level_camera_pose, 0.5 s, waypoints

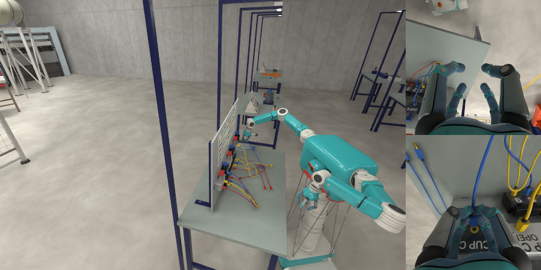R 398 1021 1716, -17 98 8, -91 -13 -39, 12, tips 0 -9 123, 8 0 123, 0 17 123, -17 0 123. L 556 910 802, -21 98 2, 65 15 -75, 44, tips 0 28 123, 29 0 123, 0 -29 123, -29 0 123. Base. Camera 1230, -1 48 88, 100 2 0
R599755679483598508409487461012t500500500i500500500m500500500r500500500 L639728451479598502565515425044t500500500i500500500m500500500r500500500 B500500500

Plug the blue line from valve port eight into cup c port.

R596755680483598508409487461000t500531474i461500460m500461466r539500465 L639728450479598502565515425044
